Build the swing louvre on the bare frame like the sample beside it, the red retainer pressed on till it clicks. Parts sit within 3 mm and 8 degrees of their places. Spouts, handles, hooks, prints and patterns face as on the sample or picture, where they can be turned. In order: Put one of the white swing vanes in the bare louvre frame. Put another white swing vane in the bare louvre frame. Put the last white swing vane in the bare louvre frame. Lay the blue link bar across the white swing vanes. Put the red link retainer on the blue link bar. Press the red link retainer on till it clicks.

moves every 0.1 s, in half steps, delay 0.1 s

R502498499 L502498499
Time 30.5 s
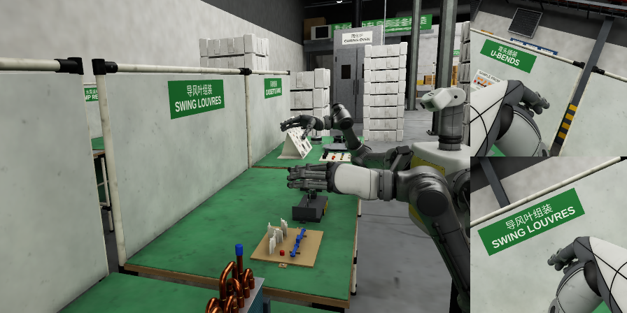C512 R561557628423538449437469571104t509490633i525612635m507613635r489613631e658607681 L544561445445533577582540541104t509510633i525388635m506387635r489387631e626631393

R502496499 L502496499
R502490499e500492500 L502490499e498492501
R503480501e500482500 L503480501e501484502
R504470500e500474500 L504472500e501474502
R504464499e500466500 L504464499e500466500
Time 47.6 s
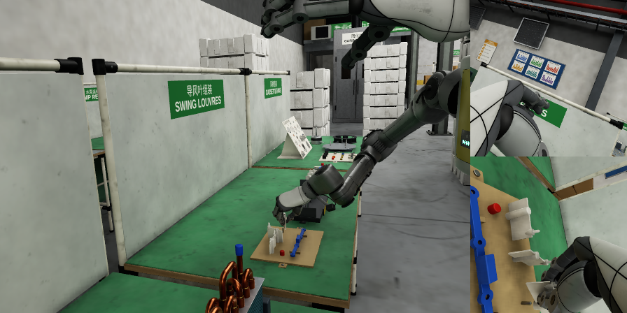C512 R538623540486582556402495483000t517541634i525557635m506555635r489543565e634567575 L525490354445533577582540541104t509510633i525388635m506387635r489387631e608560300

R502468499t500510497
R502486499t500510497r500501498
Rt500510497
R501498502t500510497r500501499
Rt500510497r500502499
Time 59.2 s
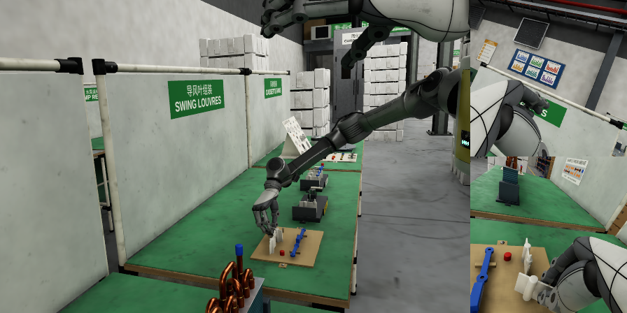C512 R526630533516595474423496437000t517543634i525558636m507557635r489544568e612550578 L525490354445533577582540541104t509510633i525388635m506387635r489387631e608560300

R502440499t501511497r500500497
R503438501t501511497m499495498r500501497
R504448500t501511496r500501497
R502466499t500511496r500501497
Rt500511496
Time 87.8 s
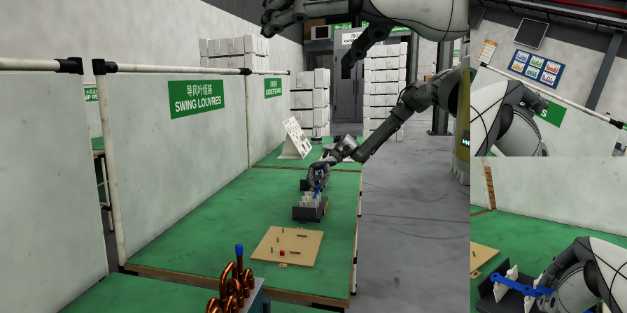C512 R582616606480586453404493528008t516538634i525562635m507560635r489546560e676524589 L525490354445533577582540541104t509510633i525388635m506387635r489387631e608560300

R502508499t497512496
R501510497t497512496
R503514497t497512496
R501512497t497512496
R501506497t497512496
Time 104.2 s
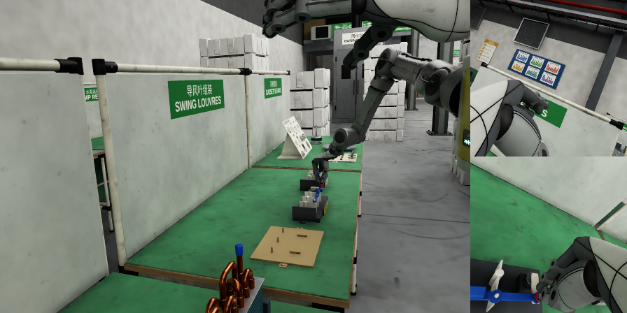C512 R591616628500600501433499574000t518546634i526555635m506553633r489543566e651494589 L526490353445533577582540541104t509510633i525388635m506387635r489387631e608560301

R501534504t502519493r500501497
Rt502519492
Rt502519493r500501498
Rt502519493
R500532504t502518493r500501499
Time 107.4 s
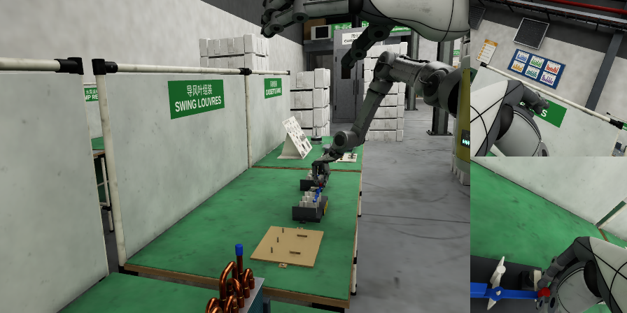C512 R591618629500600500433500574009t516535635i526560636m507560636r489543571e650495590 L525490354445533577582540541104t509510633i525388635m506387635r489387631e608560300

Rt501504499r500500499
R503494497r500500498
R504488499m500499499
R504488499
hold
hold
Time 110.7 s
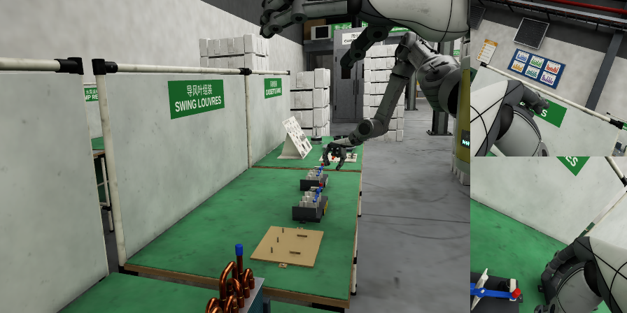C512 R603597624483597519435475572036t514525634i525577635m507577635r489543571e667480583 L525490354445533577582540541104t509510633i525388635m506387635r489387631e608560300

hold
hold
hold
hold
hold
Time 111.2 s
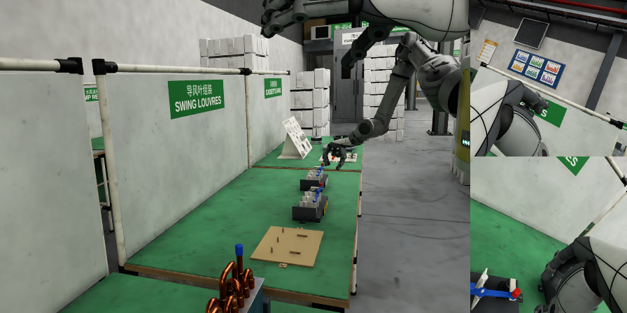C512 R603597624483597519435475572036t514525634i525577635m507577635r489543571e667480583 L525490354445533577582540541104t509510633i525388635m506387635r489387631e608560300

hold
hold
hold
hold
hold
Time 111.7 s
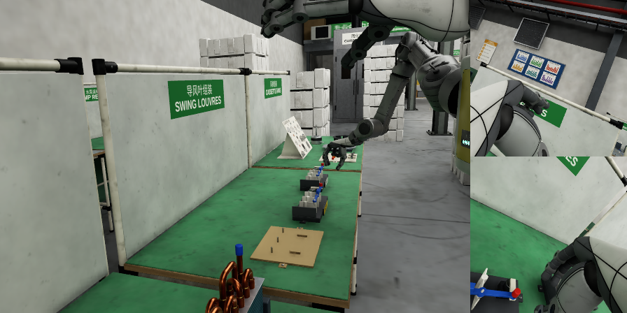C512 R603597624483597519435475572036t514525634i525577635m507577635r489543571e667480583 L525490354445533577582540541104t509510633i525388635m506387635r489387631e608560300

done
